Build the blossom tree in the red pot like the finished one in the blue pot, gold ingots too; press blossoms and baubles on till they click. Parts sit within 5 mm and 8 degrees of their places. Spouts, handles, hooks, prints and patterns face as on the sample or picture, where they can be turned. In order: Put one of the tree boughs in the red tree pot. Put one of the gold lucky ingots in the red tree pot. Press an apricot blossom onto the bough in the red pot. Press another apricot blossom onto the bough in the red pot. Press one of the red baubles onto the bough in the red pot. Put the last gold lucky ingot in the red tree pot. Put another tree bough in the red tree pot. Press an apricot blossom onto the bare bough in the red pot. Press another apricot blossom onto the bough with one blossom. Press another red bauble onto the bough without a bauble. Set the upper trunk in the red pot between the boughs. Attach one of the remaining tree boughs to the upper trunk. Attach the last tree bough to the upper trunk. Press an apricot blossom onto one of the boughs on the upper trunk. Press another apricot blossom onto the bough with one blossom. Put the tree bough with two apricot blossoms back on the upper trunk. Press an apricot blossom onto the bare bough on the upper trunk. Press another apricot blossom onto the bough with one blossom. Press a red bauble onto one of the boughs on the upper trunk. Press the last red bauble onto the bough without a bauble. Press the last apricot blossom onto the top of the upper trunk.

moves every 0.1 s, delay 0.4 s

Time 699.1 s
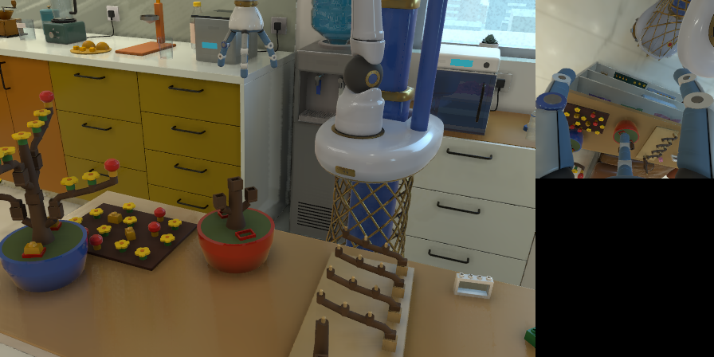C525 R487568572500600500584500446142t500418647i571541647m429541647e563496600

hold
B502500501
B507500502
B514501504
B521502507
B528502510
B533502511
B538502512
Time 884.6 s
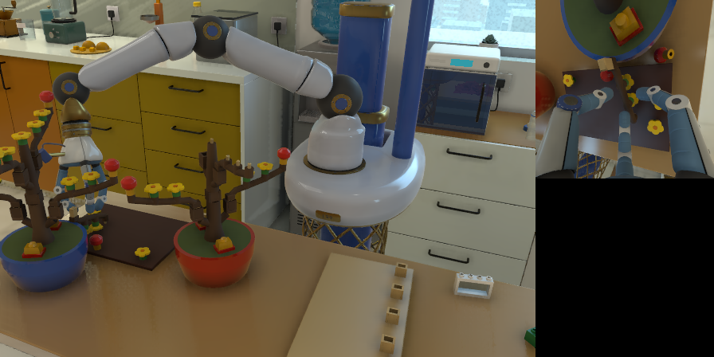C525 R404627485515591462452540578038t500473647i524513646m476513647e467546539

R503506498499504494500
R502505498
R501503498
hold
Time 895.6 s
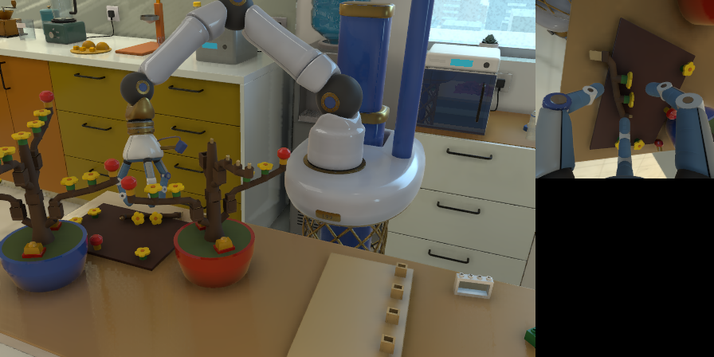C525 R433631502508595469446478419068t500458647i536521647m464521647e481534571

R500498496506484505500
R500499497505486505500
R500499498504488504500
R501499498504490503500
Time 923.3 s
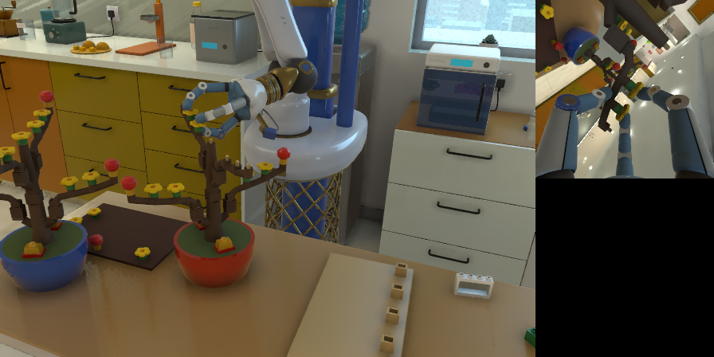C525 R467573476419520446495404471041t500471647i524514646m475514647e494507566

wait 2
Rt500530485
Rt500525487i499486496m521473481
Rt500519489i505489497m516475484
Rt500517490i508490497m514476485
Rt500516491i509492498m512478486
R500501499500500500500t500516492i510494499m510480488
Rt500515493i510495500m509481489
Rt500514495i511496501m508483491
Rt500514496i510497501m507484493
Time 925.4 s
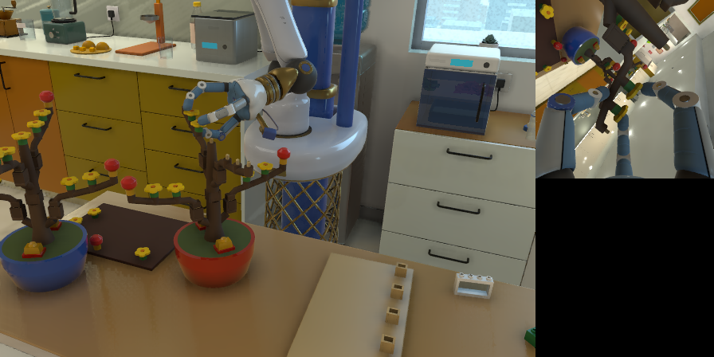C525 R467573476419520446495404471050t500467645i534514646m473512644e494507566

Rt500502500i493503500m495498501
Rt500501500i492502499m494499501
R500501500t500500499i494500499m494500501
Rt500499500m494500501
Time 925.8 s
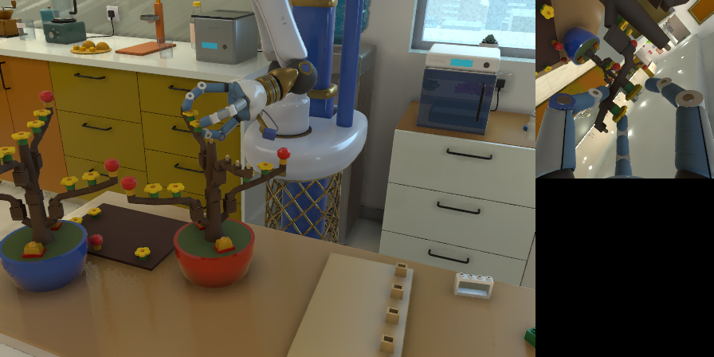C525 R467574475419520446495404471057t500467646i542517647m471512645e494507566

R502500501t500499500m496504501
R505498503t500498500m500506500
R509497507t500497501m502507500
R513496511t500497501
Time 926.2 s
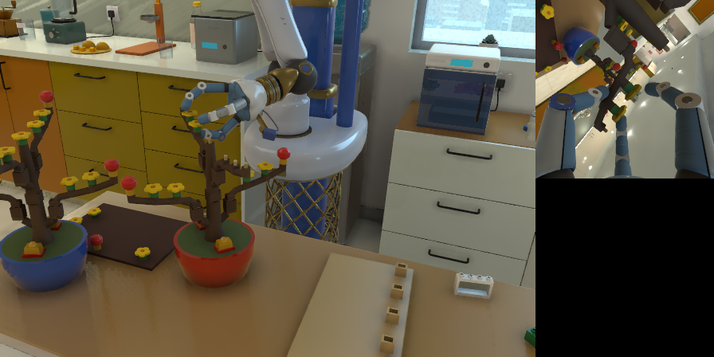C525 R467574475419520446495404471057t500466646i535520647m467512646e494507566

R514495514501500499500m501503500
R510496518504498497500
R503497521507496495500t500499500
R498498523511495492500
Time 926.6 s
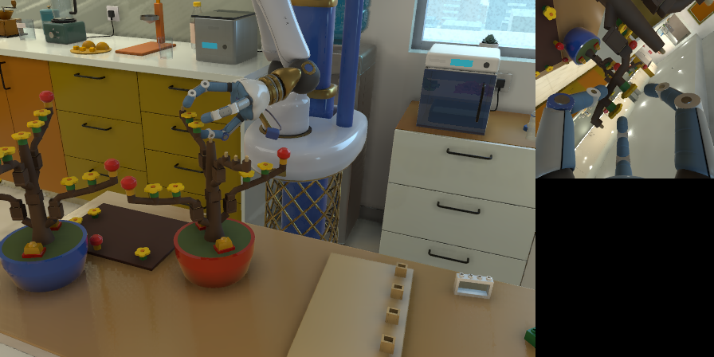C525 R469573477419520446495404471060t500464646i534520647m465517647e496506567

R495500522513494490500
R494501521514493490500
R492502521515493490500
R490503521514493489500
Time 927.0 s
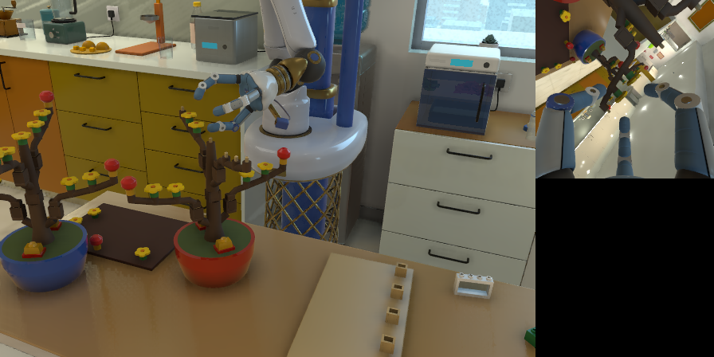C525 R473572484421526444493406466062t500462647i534520647m466519647e502501577

R489503519513493489500
R489502518513492490500
R488502517513492490500
R487503517514493490500
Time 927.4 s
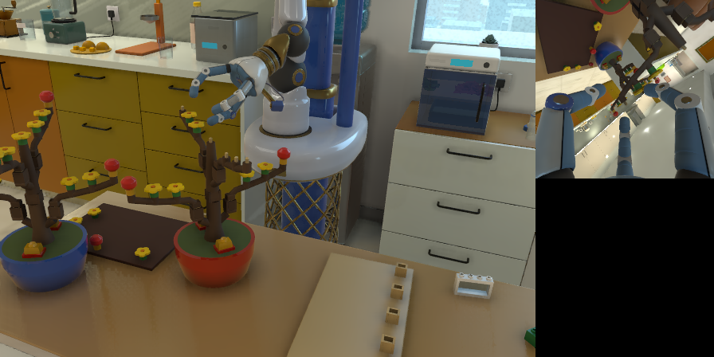C525 R470573494432548445485417446062t500461647i534520647m466520647e518496595

R487506517514493490500
R487507517514492489500
R486507517514492489500
R486507516514492490500
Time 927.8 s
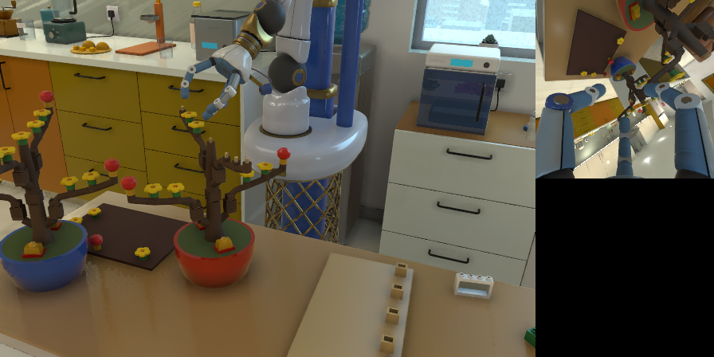C525 R466574503446567449480431430062t500461647i534520647m466520647e525496603

R486507515514492490500
R485508515514493490500
R484509515514493490500
R484509515514492490500
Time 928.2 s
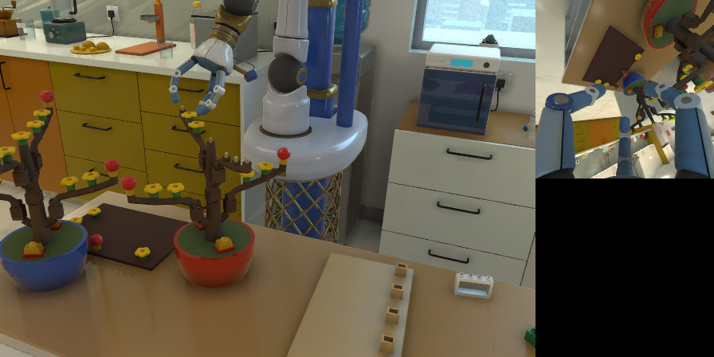C525 R460577510463584460480450416062t500461647i534520647m466520647e519495603

R484510514513492491500
R485510513513494492500
R486510511512495492500
R488509508509495493500
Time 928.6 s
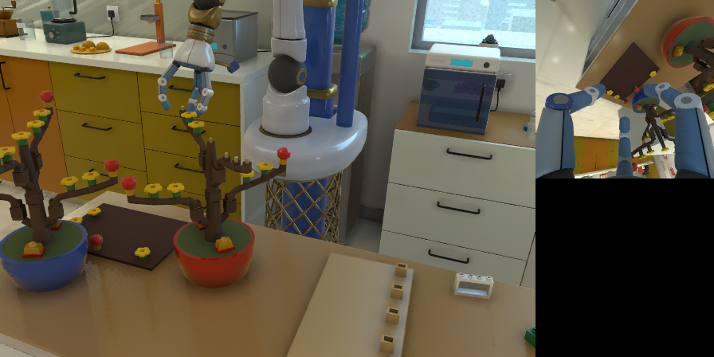C525 R454581517480595475484472405062t500461647i534520647m466520647e511496596

R492508505507496495500
R495505503505498497500
R497503502502499499500
hold
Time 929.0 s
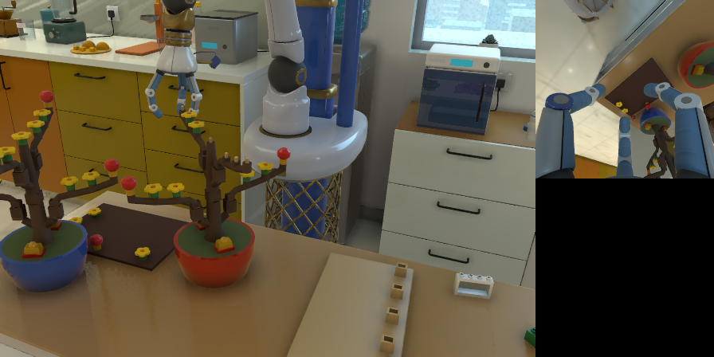C525 R448586523495600493492492401062t500461647i534520647m466520647e502498587

hold
R500500500500500500500
hold
R501500501t500505500i496498500m504498500
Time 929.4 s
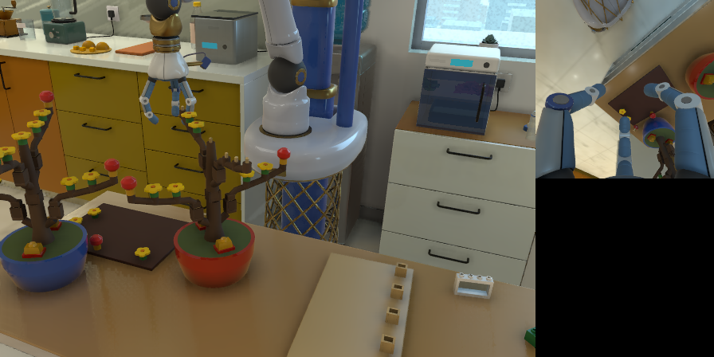C525 R445588525500600500496500400062t500461647i534520647m466520647e497500583

R504500504t500511500i491495500m509495500
R508499509t500503499i497498499m504498499
R513500514t500511497i486492496m514492496
R515500516t500504500i498499500m502499500
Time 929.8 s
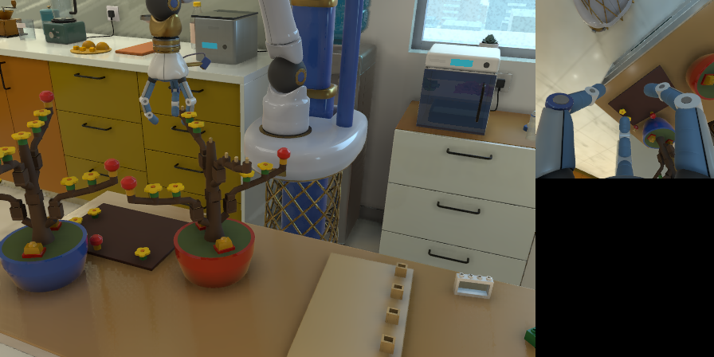C525 R445588525500600500496500400062t500461647i534520647m466520647e497500583

R512500512i498499501m502499501
R506500507t500503500i496498500m504498500
R502500503t500513495i482490493m518490493
R501500501t500499500i500500501m500500501
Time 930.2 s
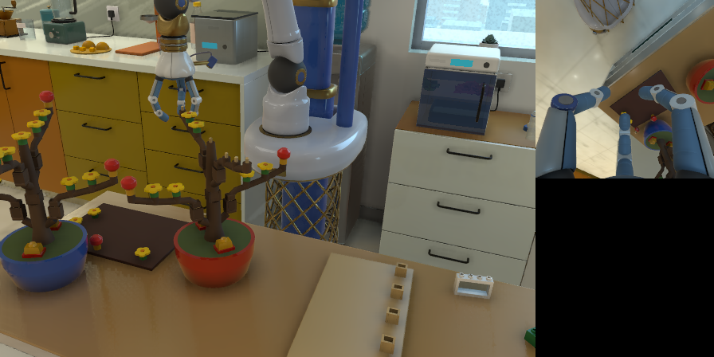C525 R449588530500600500496500400041t500471645i525514645m476514645e501498586

hold
hold
B501500500
Rm498501500 B506498500
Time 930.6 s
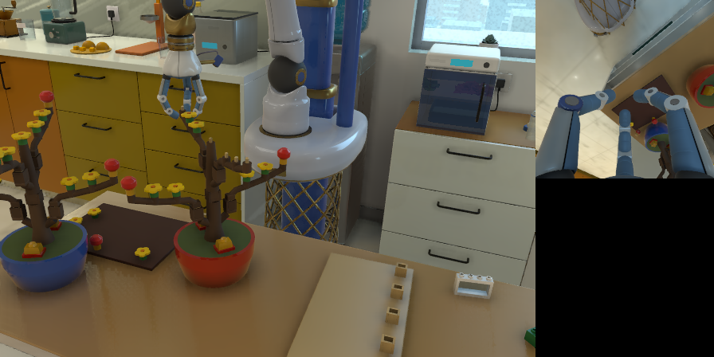C525 R452588533500600500496500400022t500480644i516509643m485509643e504497590

B515495500
B524492499
B531490499
B536488499
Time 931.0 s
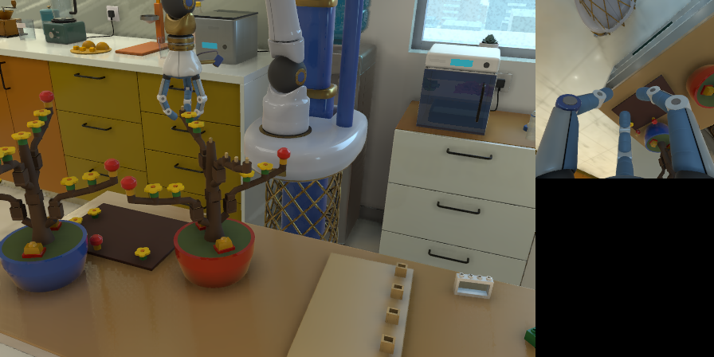C525 R452588532500600500496500400039t500472646i524514647m477514647e504497589

B540486500
B542485499
B543485499
B542486499
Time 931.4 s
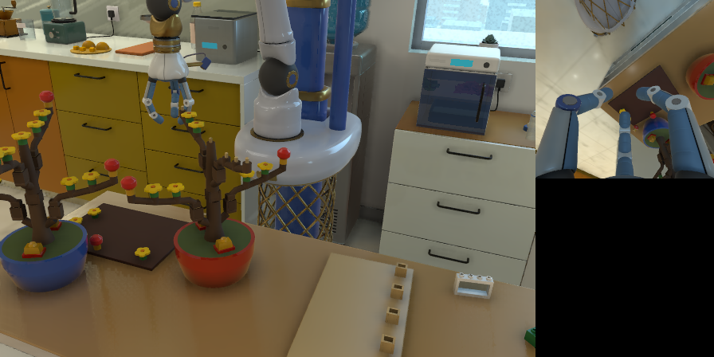C525 R444588524500600500496500400040t500472646i524514647m476514647e497497582

B539487499
B534489499
B528491500
B520493500
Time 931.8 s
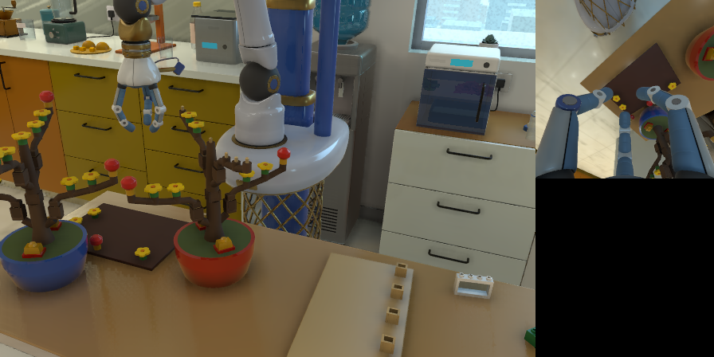C525 R431588510500600500495500400040t500472646i524514647m476514647e484497568

B511496500
hold
hold
hold
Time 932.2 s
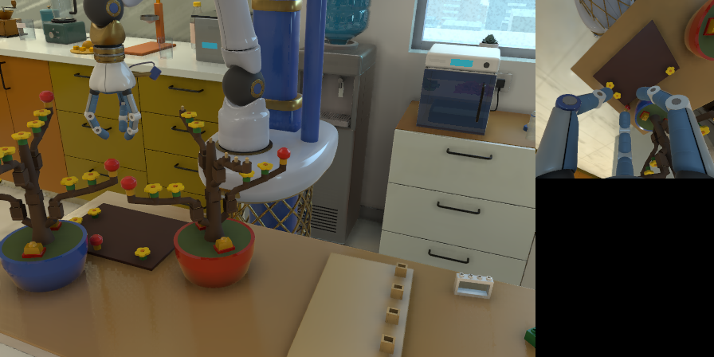C525 R421588499500600500495500400040t500472646i524514647m476514647e473497556

hold
hold
hold
R498503500499499500500t500501500i499500500m501499500
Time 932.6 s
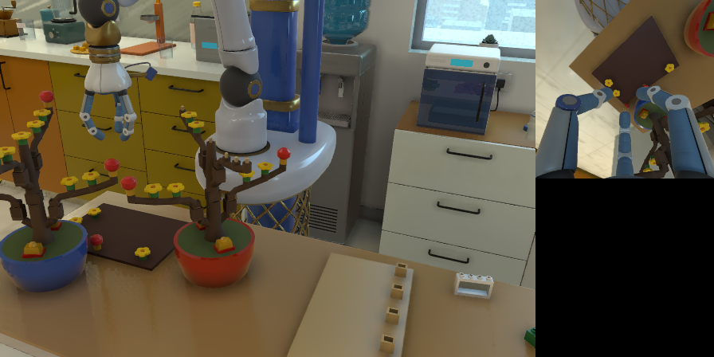C525 R420588498500600500495500400040t500472646i524514647m476514647e471497554

R494508500498498499500
R489515501497496498500
R484521502495493497500
R480528503493490497500
R477533504492488497500
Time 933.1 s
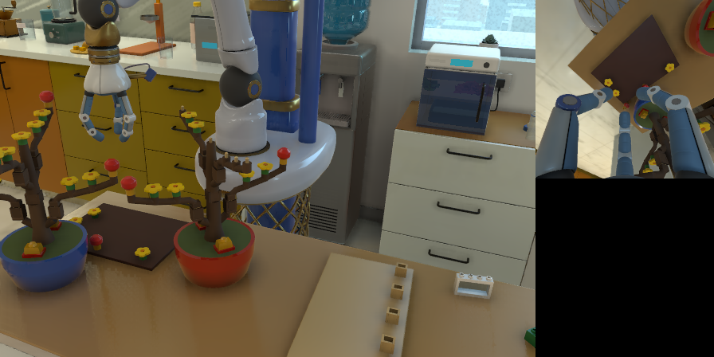C525 R419589497500600499496499400039t500473646i524514647m476514647e471497554

R476536503492486498500
R475536502492485500500
R475535501493485501500
R475534500495485501500
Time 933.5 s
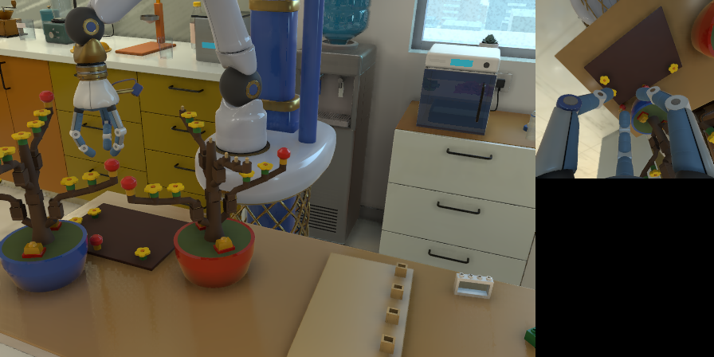C525 R412600498506599491508491401038t500473646i523514647m477513647e465499551

R476533496496486501500
R479531494496487502500
R483525494497489502500
R487519495497492502500
